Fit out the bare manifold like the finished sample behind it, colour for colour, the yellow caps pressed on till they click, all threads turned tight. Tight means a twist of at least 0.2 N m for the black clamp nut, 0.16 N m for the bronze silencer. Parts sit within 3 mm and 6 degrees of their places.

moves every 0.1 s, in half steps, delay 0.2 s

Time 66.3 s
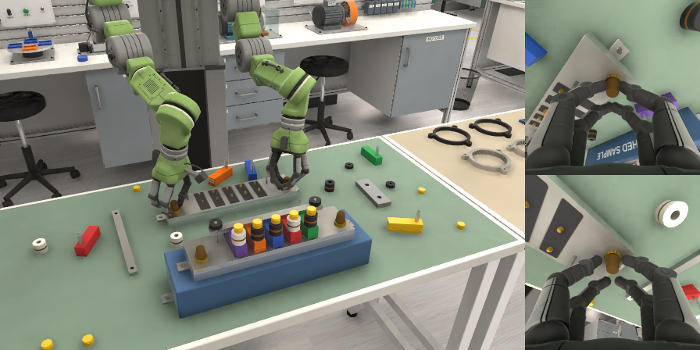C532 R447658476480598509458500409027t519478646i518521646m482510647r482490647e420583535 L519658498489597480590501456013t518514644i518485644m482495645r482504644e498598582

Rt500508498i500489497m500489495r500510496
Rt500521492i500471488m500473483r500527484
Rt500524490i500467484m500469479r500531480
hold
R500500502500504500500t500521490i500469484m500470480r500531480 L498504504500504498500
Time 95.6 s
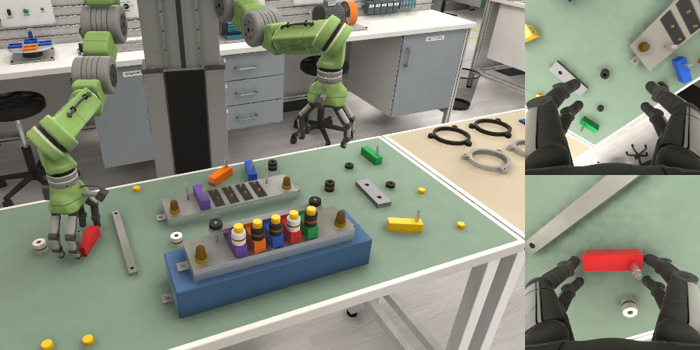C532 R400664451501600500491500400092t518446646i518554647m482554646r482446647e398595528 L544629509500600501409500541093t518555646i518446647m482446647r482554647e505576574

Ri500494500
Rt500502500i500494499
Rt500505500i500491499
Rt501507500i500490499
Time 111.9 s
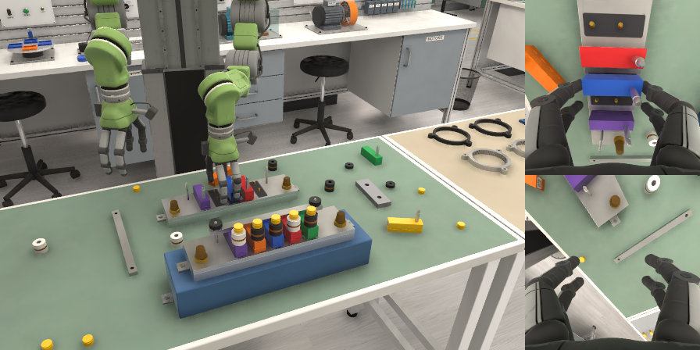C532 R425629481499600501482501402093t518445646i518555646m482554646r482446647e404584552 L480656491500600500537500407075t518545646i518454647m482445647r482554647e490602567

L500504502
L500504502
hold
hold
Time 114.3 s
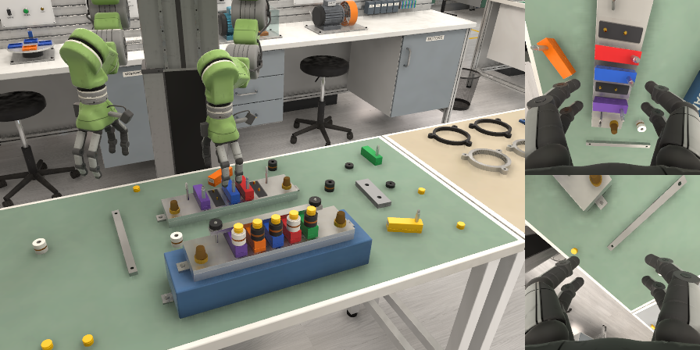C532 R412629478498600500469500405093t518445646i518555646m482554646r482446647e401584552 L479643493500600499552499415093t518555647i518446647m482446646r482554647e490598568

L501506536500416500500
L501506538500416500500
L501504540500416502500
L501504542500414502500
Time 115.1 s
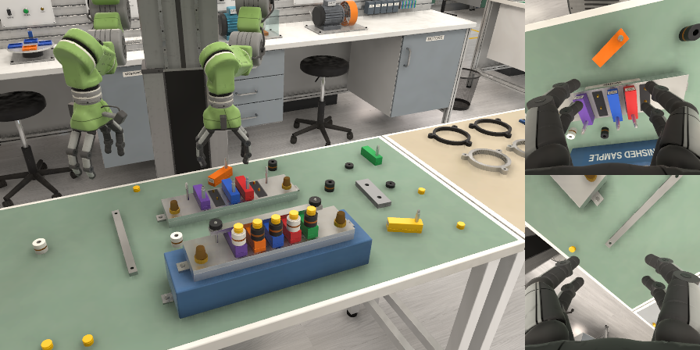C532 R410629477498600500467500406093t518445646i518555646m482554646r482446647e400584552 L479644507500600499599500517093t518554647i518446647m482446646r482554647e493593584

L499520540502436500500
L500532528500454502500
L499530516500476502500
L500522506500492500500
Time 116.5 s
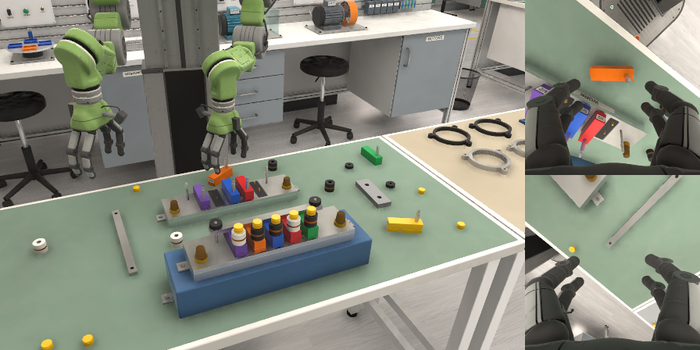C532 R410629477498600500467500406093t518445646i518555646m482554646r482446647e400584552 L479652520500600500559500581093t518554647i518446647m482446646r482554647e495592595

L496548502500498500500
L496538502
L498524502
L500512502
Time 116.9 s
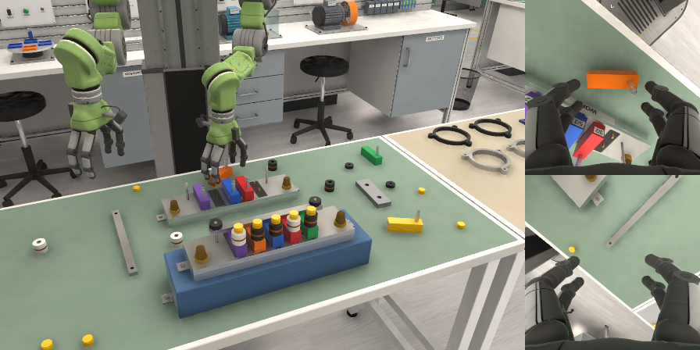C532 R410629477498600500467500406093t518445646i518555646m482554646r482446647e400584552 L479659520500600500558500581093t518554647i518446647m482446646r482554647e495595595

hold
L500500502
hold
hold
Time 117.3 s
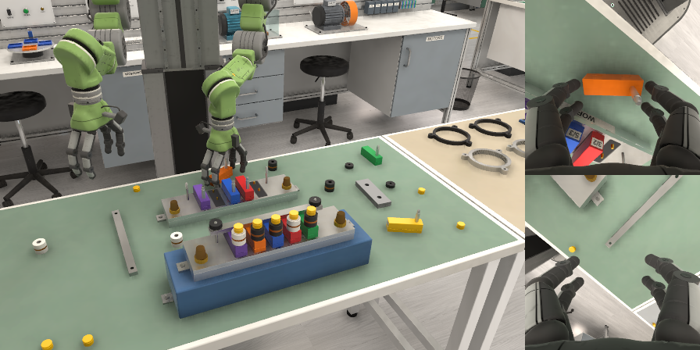C532 R410629477498600500467500406093t518445646i518555646m482554646r482446647e400584552 L478664520500600500558500581093t518554647i518446647m482446646r482554647e495596595

Lt500493500i500510501
Li500510501
Li500509500
Li500505499
Li500504499
Lt501496499i500505499
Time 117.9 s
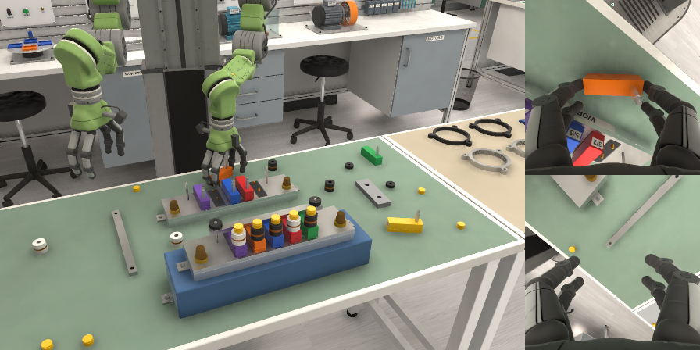C532 R410629477498600500467500406093t518445646i518555646m482554646r482446647e400584552 L478664520500600500558500582079t518548647i518454648m482446646r482554647e495596595

Lt501495498i500506499
Lt501494498i500507499
Lt500493498i500508499
Lt500492499i500510499
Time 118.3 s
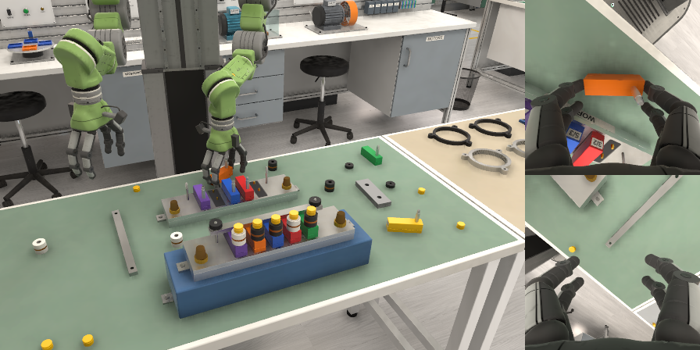C532 R410629477498600500467500406093t518445646i518555646m482554646r482446647e400584552 L478664520500600500558500582077t519548646i518455647m482446646r482554647e495596595

Lt499491501i500512500
hold
L500496502
L500482502
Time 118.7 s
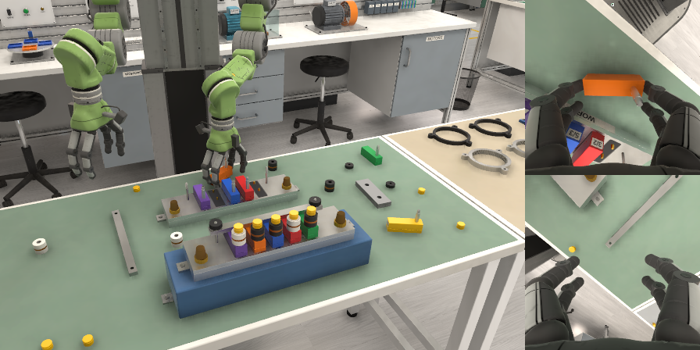C532 R410629477498600500467500406093t518445646i518555646m482554646r482446647e400584552 L478664520500600500558500582076t519547645i518455646m482446646r482554647e495596595

L500462500
L500432498500506500500
L497410492500516500500
L494424474502544500500
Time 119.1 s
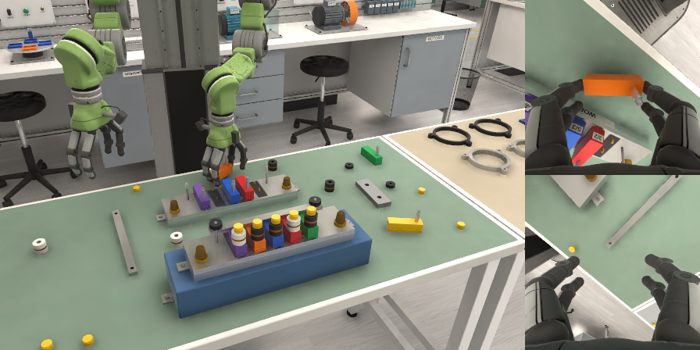C532 R410629477498600500467500406093t518445646i518555646m482554646r482446647e400584552 L478662520500600500558500582076t518546646i518455647m482446646r482554647e495595595

L491452455502572500500
L490474447500584500500
R500500500 L488486447500588500500
L488492451500588500500
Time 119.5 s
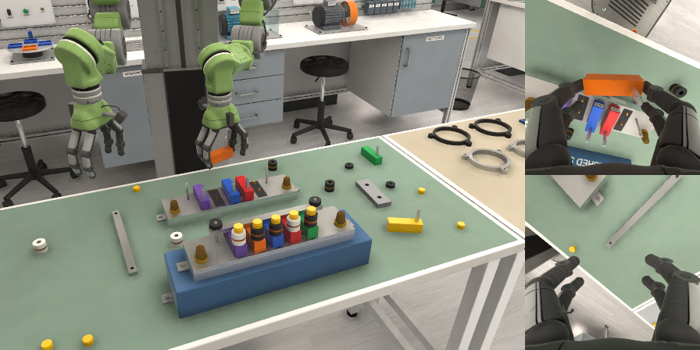C532 R410629478498600500467500406093t518445646i518555646m482554646r482446647e400584552 L478646516500600500576500565076t518546646i518455647m482446646r482554647e493591589

L487492453500588500500
L487492457498590500500
L487492459498590500500
L487494461500588500500
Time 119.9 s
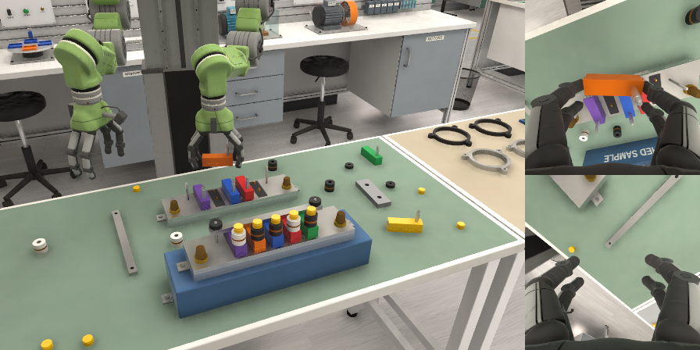C532 R410629477498600500467500406093t518445646i518555646m482554646r482446647e400584552 L475644502500600501600500497076t518546646i518455647m482446646r482554647e491592577

L489494463500588500500
L491494465498588500500
L494502466498584500500
L494530478500560500500
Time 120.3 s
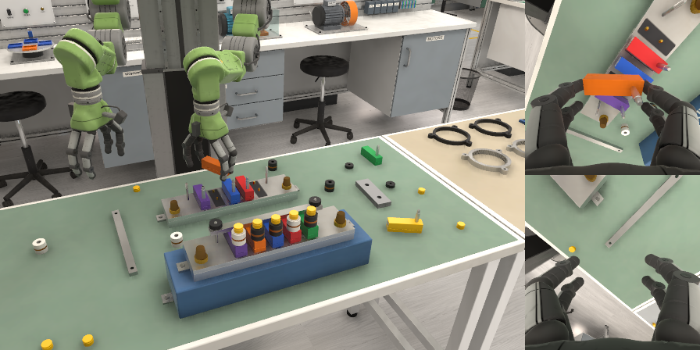C532 R410629477498600500467500406093t518445646i518555646m482554646r482446647e400584552 L472642493500600501576500435076t518546646i518455647m482446646r482554647e488593567

L497554490500534500500
L500550498498514500500
L502530502
L502514504
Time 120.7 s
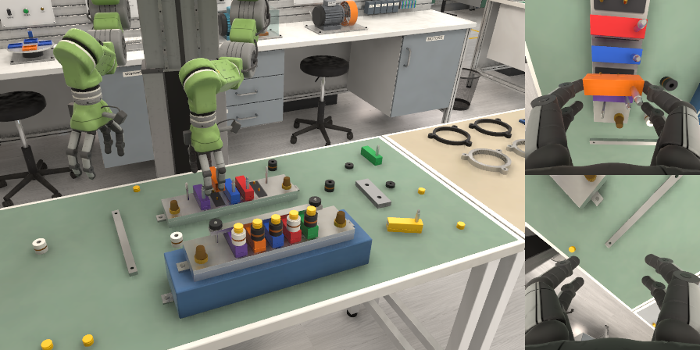C532 R410629477498600500467500406093t518445646i518555646m482554646r482446647e400584552 L470649488500600501538501408076t518546646i518455647m482446646r482554647e487596562

L500506502
hold
hold
hold
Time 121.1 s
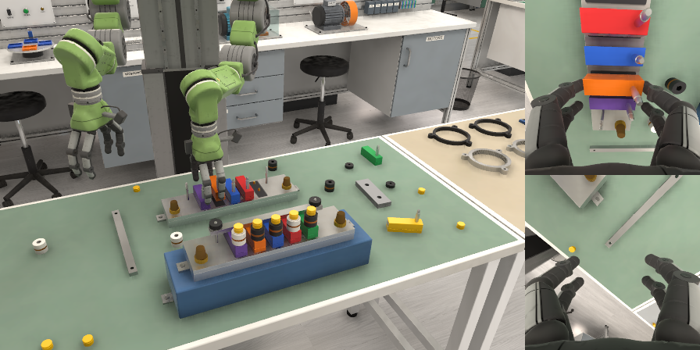C532 R410629477498600500467500406093t518445646i518555646m482554646r482446647e400584552 L471653488500600500537500407076t518546646i518455647m482446646r482554647e487598562

L500500502500502500500
L500502504
L500504504
L500506502
L500508500
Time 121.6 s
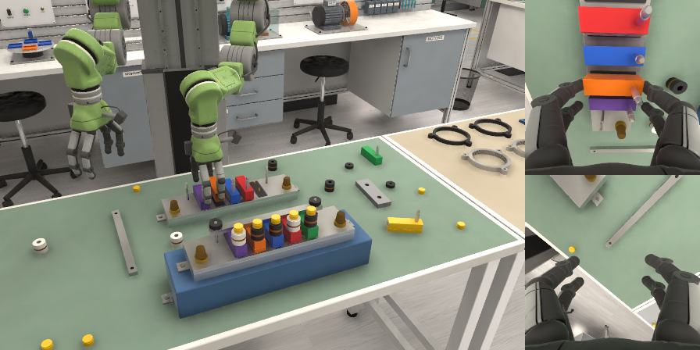C532 R410629477498600500467500406093t518445646i518555646m482554646r482446647e400584552 L471654488500600500536500407076t518546646i518455647m482446646r482554647e487598562

L502506502
L502506502
L500506502
L500504502
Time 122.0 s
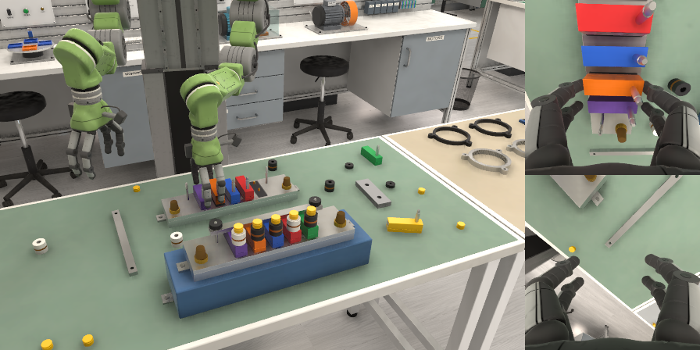C532 R410629477498600500467500406093t518445646i518555646m482554646r482446647e400584552 L471656488500600500536500407076t518546646i518455647m482446646r482554647e487598562

L500504502
hold
L500502502
hold
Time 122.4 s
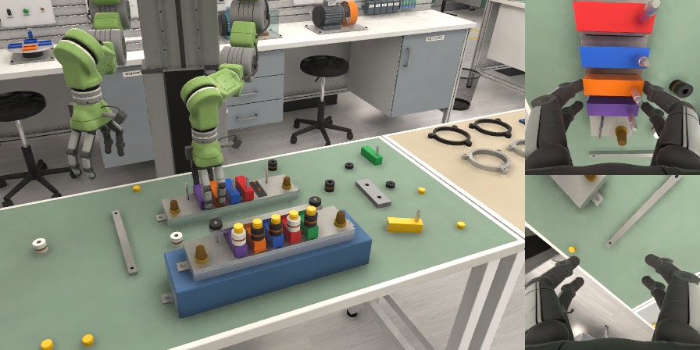C532 R410629477498600500467500406093t518445646i518555646m482554646r482446647e400584552 L471657488500600500536500407076t518546646i518455647m482446646r482554647e487599563

hold
Lt500510500i500491500
Lt500514499i500487499
Lt500517498i500487499
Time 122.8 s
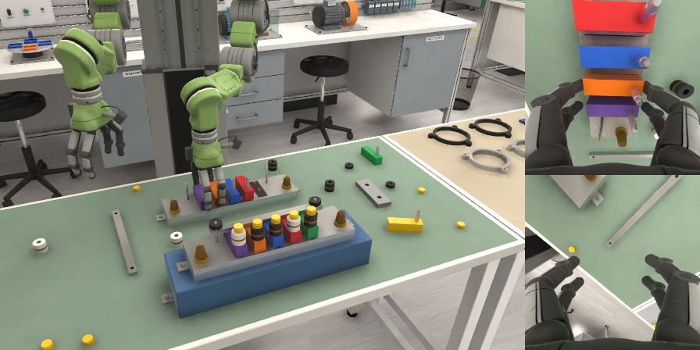C532 R410629477498600500467500406093t518445646i518555646m482554646r482446647e400584552 L471658488500600500536500407076t518546646i518455647m482446646r482554647e487599563

Lt500510499
Lt500501501i500499500
Lt500496501i500503500
Lt500495501
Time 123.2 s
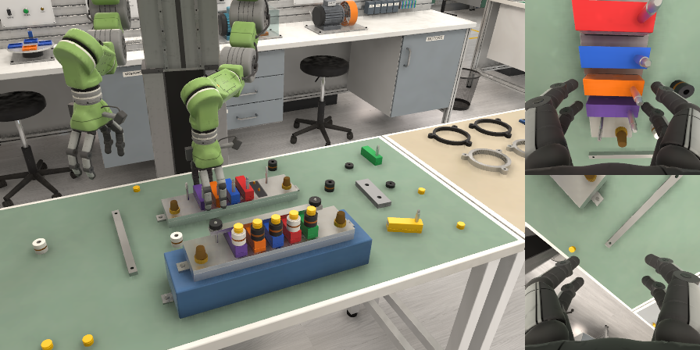C532 R410629477498600500467500406093t518445646i518555646m482554646r482446647e400584552 L471658488500600500536500407105t518563645i518442646m482446646r482554647e487599563

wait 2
L500482502t500497500i500503501m500502501r500498500
L502462502t500492501i500511501m500511501r500490501
L510436505498492500500t500498500i500502500m500503500r500498500
L527420510500482500500t500499500i500497500m500498500r500502500
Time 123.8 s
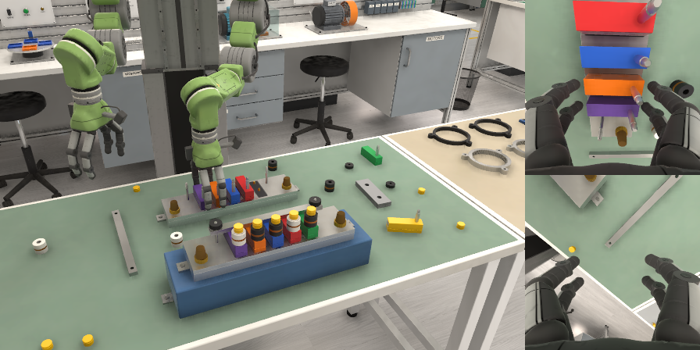C532 R410629477498600500467500406093t518445646i518555646m482554646r482446647e400584552 L471656488500600500536500407096t518558647i518446646m482446646r482554647e487599563

L560442520500460500500
L592476527500438500500
L609498532502426502500m500498500
L611504534502424500500
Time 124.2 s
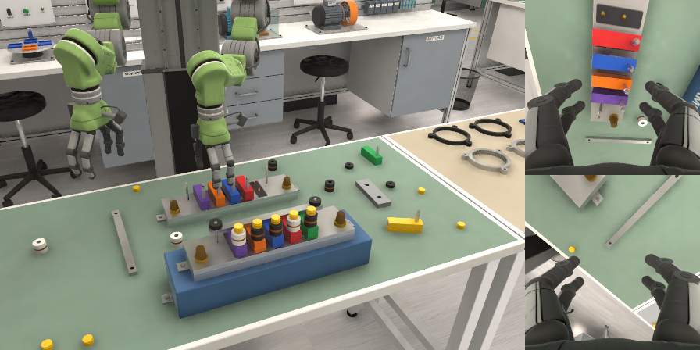C532 R410629477499600500467500406093t518445646i518555646m482554646r482446647e400584552 L477643489500600499551499414091t518554647i518447647m482448647r482553647e490594565

L611506536502424500500
L611506538500426500500
L613506540500426498500
L613506542502424498500
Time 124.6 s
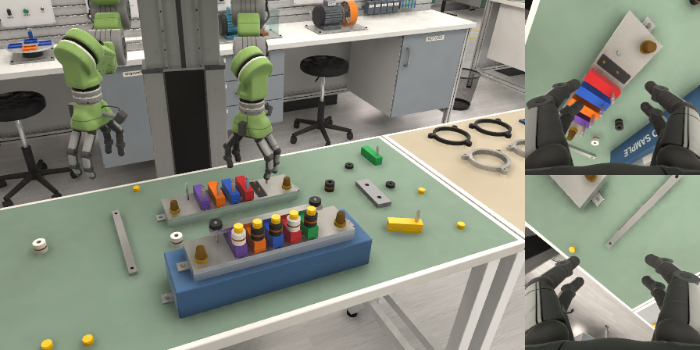C532 R410629477499600500467500406093t518445646i518555646m482554646r482446647e400584552 L498643495499600500585500448093t518554647i518446647m482446647r482554647e496594572

L612506544502424498500
L610506546502426498500
L610506552500424498500
L608506556500424498500
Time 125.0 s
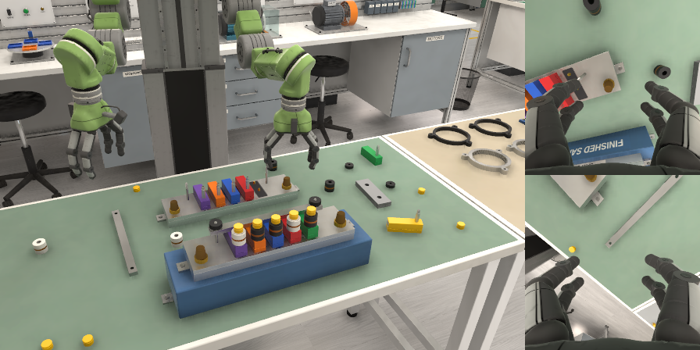C532 R410629477499600500467500406093t518445646i518555646m482554646r482446647e400584552 L522644504499600500600501503093t518554647i518446647m482446647r482554647e500593576

L603506563502424498500
L599506567502424498500
L596506573500424498500
L594506575500424498500
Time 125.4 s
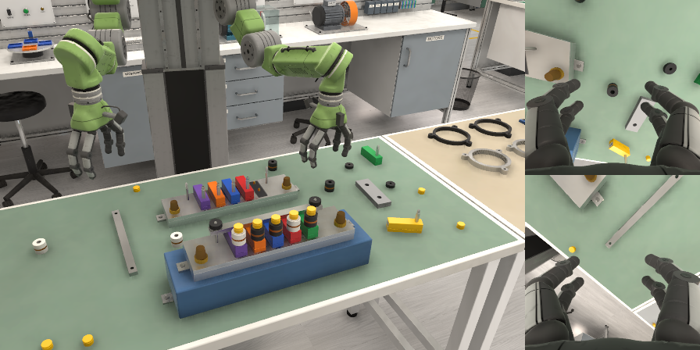C532 R410629477499600500467500406093t518445646i518555646m482554646r482446647e400584552 L549646517499600500578501563093t518554647i518446647m482446647r482554647e504592578

L592506577502424498500
L588504578502426498500
L586504580502426498500
L584504578500426498500
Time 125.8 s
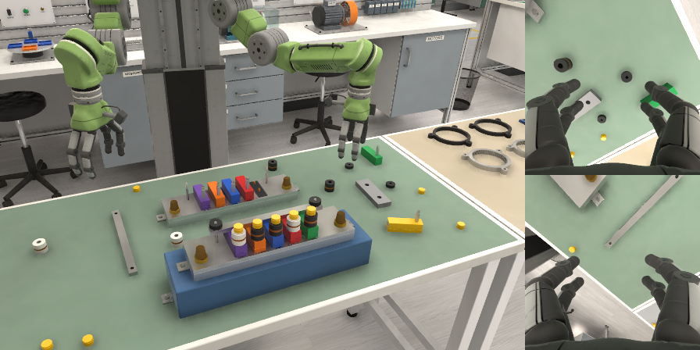C532 R410629477499600500467500406093t518445646i518555646m482554646r482446647e400584552 L567647530499600499538501593093t518554647i518446647m482446647r482554647e510591580

L573506569500434498500
L558508558502446498500
L535510534502468498500
L511514513
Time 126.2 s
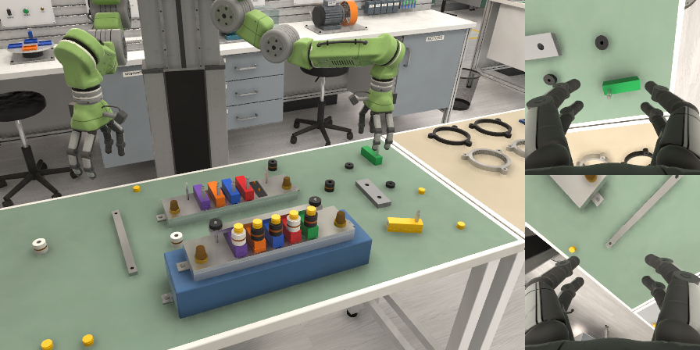C532 R410629477498600500467500406093t518445646i518555646m482554646r482446647e400584552 L588649549499600499477501597093t518554647i518446647m482446647r482554647e518589581

L500510502500498498500
L498506500
hold
hold
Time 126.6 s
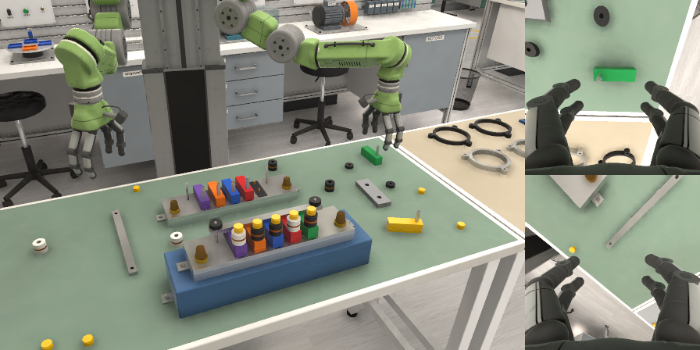C532 R410629477498600500467500406093t518445646i518555646m482554646r482446647e400584552 L593652553500600500463500593093t518554647i518446647m482446647r482554647e521589581

hold
Le504512498
hold
hold
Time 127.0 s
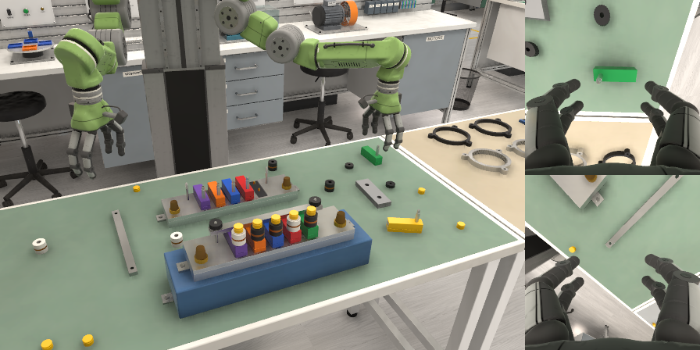C532 R410629477498600500467500406093t518445646i518555646m482554646r482446647e400584552 L593652553500600500463500593093t518554647i518446647m482446647r482554647e521589581

L496512502
L494528504
L494542506502500500500
L496546504
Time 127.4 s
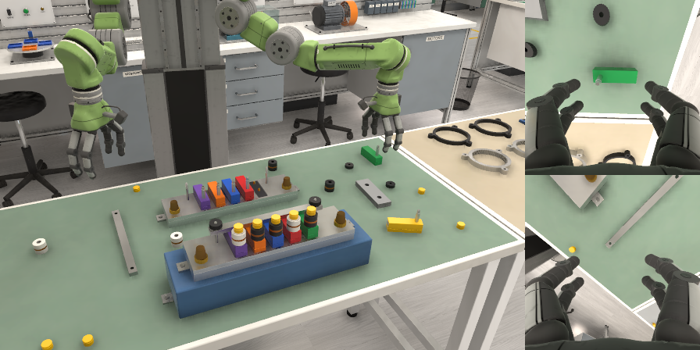C532 R410629477498600500467500406093t518445646i518555646m482554646r482446647e400584552 L592654553500600500463500593093t518554647i518446647m482446647r482554647e521591581

L496538502500498500500
L496524502
L498510502
L498504502
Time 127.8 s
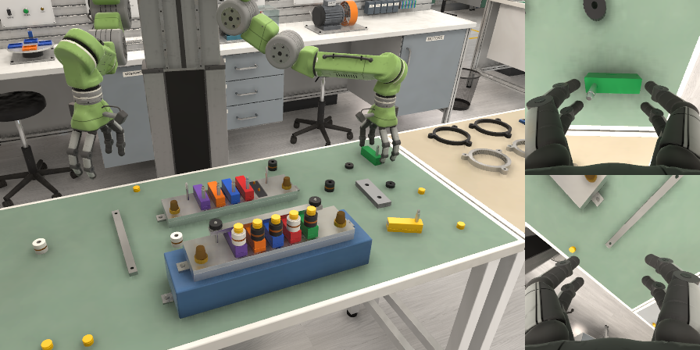C532 R410629477498600500467500406093t518445646i518555646m482554646r482446647e400584552 L592663554499600500462499593093t518554647i518446647m482446647r482554647e521593581

hold
hold
hold
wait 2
L498498500
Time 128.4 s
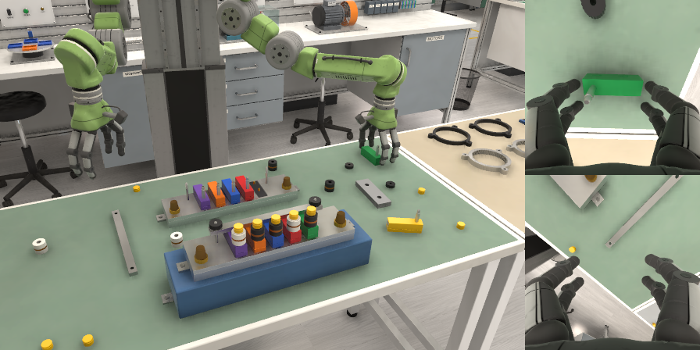C532 R410629477498600500467500406093t518445646i518555646m482554646r482446647e400584552 L592664554500600500462500593093t518554647i518446647m482446647r482554647e521594582

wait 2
Lt500493500i500508500
Li500510500
Li500510500
Li500506500
Li500506500
Lt501497499i500508499
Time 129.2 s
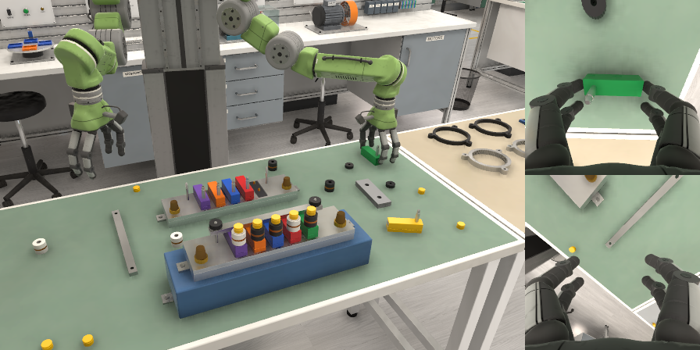C532 R410629477498600500467500406093t518445646i518555646m482554646r482446647e400584552 L592664554500600500462500593079t518548647i518453647m482446647r482554647e521594581

Lt501494499i500509499
Lt501492499i500510499
Lt500491499i500510499
Lt500490500i500512500
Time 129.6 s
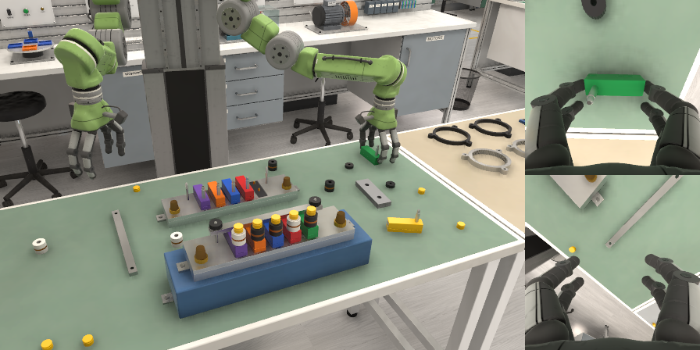C532 R410629477498600500467500406093t518445646i518555646m482554646r482446647e400584552 L592665554500600500462500593076t519548646i518456646m482446647r482554647e521594581

Lt499489500i500513499
hold
L496494502
L496480502
L492466497
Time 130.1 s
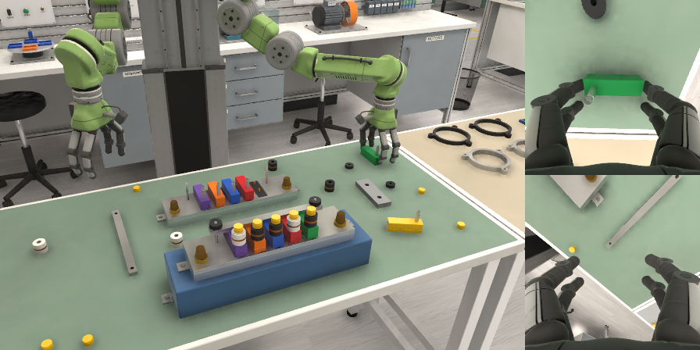C532 R410629477498600500467500406093t518445646i518555646m482554646r482446647e400584552 L592664554500600500462500593075t518547646i518455647m482446647r482554647e521594582

L468460474
L440462450
L423468435
L417474432
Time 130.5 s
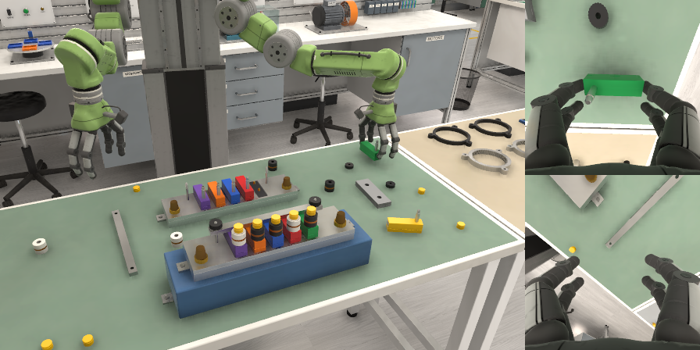C532 R411629477498600500467500406093t518445646i518555646m482554646r482446647e400584552 L589659551500600500462500593075t518547646i518455647m482446647r482554647e518592582

L417476430498502502500
L416476428
L417478430
L417478430
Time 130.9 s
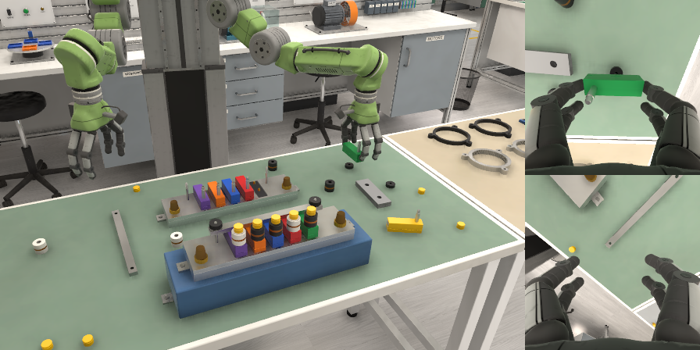C532 R410629477498600500467500406093t518445646i518555646m482554646r482446647e400584552 L574653539501600500462500593075t518547646i518455647m482446647r482554647e509590581

L415476430
L411476434
L407478441
L402478447
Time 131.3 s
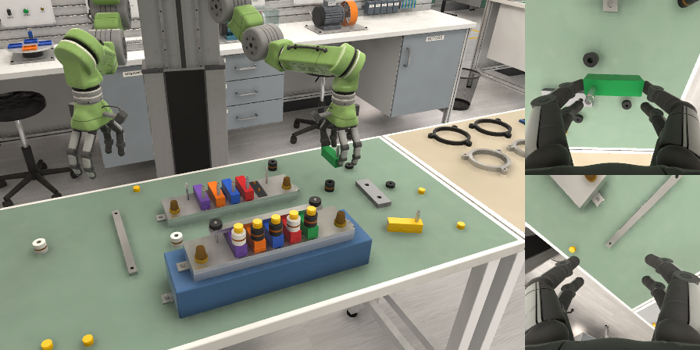C532 R410629477498600500467500406093t518445646i518555646m482554646r482446647e400584552 L557648523500600500463500593075t518547646i518455647m482446647r482554647e504588580

L400476455
L397478461
L395478468
L394480474
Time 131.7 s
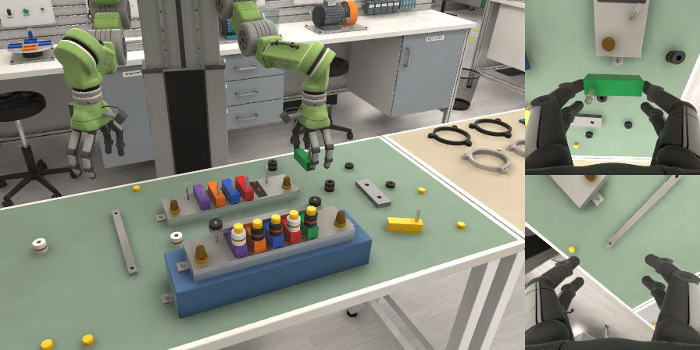C532 R410629477498600500467500406093t518445646i518555646m482554646r482446647e400584552 L534643509500600500463500593075t518547646i518455647m482446647r482554647e500584579

L402494477
L416516480
L449544488
L482564497
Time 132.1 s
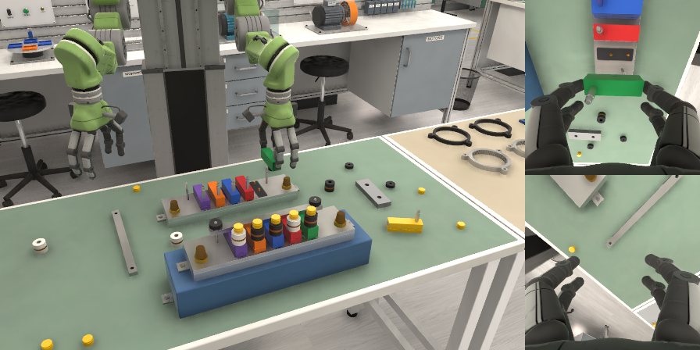C532 R410629477498600500467500406093t518445646i518555646m482554646r482446647e400584552 L512640503501600500463500593075t518547646i518455647m482446647r482554647e497581579

L498554500
L502534502
L502514502
L500506504
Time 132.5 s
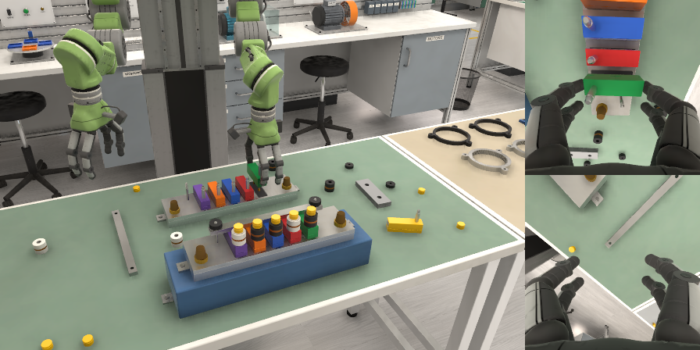C532 R410629477498600500467500406093t518445646i518555646m482554646r482446647e400584552 L505651501500600500463500593075t518547646i518455647m482446647r482554647e496585578

hold
hold
hold
L500502500500502498500
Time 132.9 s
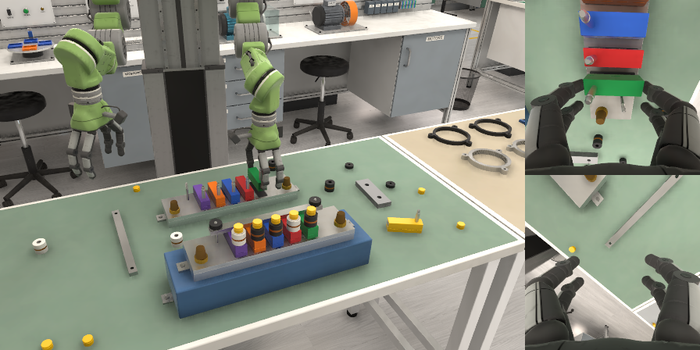C532 R410629477498600500467500406093t518445646i518555646m482554646r482446647e400584552 L505653501500600500463500593075t518547646i518455647m482446647r482554647e496586578

L502506500
L502506502
L500506502
L500506502
L500506502
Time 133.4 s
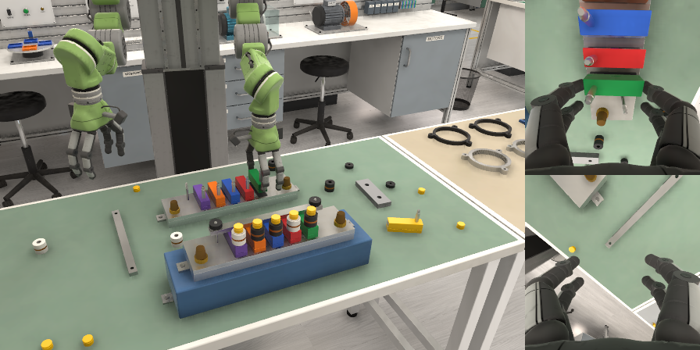C532 R410629477498600500467500406093t518445646i518555646m482554646r482446647e400584552 L505654501500600500464500593075t518547646i518455647m482446647r482554647e496587577

L500506500
L500506500
L500506502
hold
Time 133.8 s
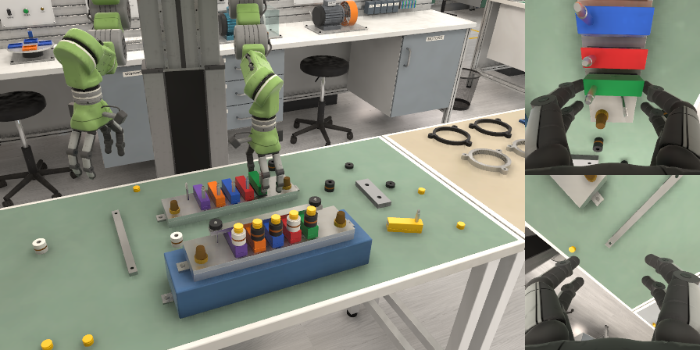C532 R410629477498600500467500406093t518445646i518555646m482554646r482446647e400584552 L505656501501600500464500593075t518547646i518455647m482446647r482554647e496587577

L498502502
L498502502
hold
hold
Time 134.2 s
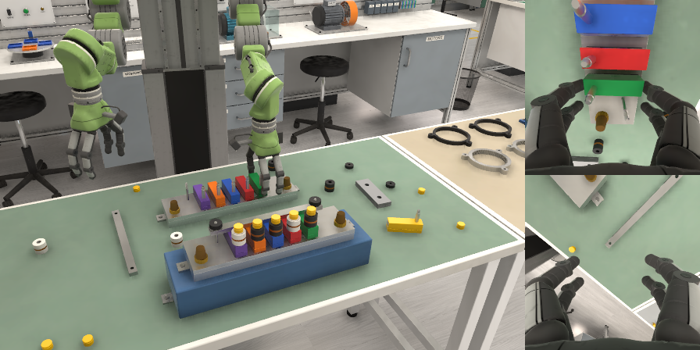C532 R410629477498600500467500406093t518445646i518555646m482554646r482446647e400584552 L505657501501600500464500593075t518547646i518455647m482446647r482554647e496588577

Lt500512500i500489500
Lt500515498i500487499
Lt500519497i500487499
Lt500510499
Lt500500501i500499500
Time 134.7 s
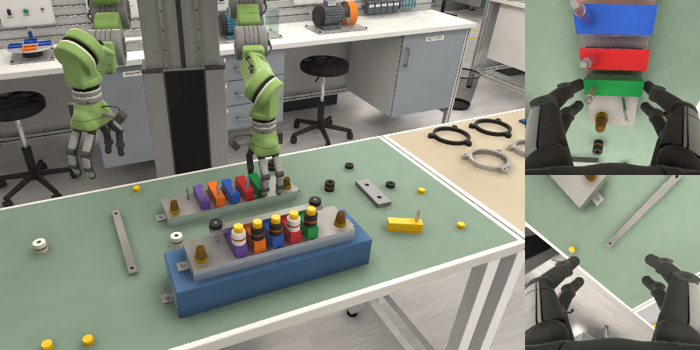C532 R410629477498600500467500406093t518445646i518555646m482554646r482446647e400584552 L505657501500600500464500593089t518555646i518449647m482446647r482554647e496588577

Lt500494502i500502501
Li500503501
Lt500496501
hold
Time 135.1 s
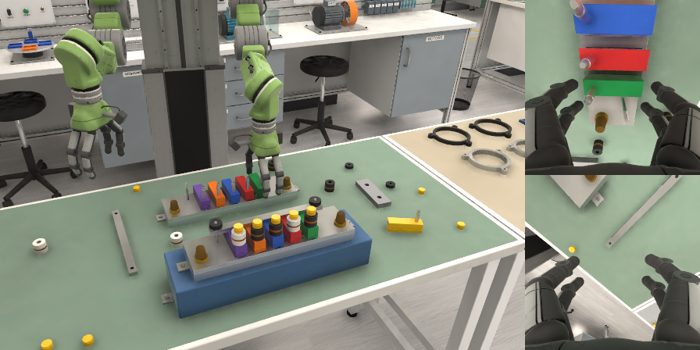C532 R410629477498600500467500406093t518445646i518555646m482554646r482446647e400584552 L505658501501600500464500593102t518561646i518443646m482446647r482554647e496588577

hold
hold
hold
L502500502
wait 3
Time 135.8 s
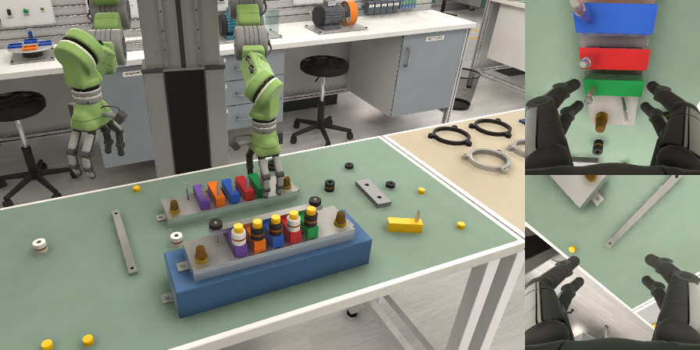C532 R410629477498600500467500406093t518445646i518555646m482554646r482446647e400584552 L506658501501600500464500593096t518557647i518445647m482446647r482554647e496588577

R505508492500512500500t500505500i500494500m500494500r500505500 L500486502t500497500i500503500m500503500r500497500
R512522477500524500500t500511500i500488500m500488500r500511500 L502470504500498500500t500490500i500513500m500513500r500487500
R523540458500542498500t500511500i500487500m500488500r500512500 L518452505500494500500t500496500i500504500m500504500r500496500
R534554443500558498500t500508500i500487500m500488500r500512500 L538438503500488500500t500501500i500497500m500496500r500504500
R539562435498568500500t500505500i500488500m500488500r500512500 L557436506502482500500
